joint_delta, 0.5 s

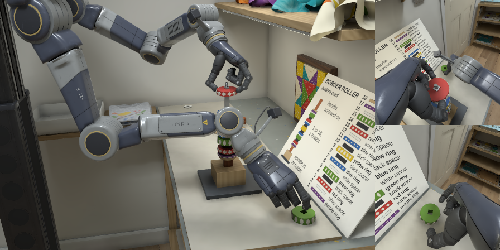R joints 20 25 -12 67 -24 -55 84, 612 -382 57, 45 12 -88, 26 -97 0, 40, tips 15 9 116, 15 84 117, 6 43 74, -10 40 66, -21 39 59. L joints -4 62 -55 73 56 -66 33, 497 -192 275, -27 -38 -89, -81 58 0, 33, tips 15 -14 112, 15 -79 111, 7 -45 63, -11 -43 56, -22 -42 51. Torso joints 647. Base. Camera 290 -1111 544, 10 93 -35, 99 -13 -5

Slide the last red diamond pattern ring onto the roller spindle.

R500500500499500501500501t500500500m500500500r500500500l500500499 L507454476484484552476485t500494499i501505499m500500500r500500500l500500500 B500500500
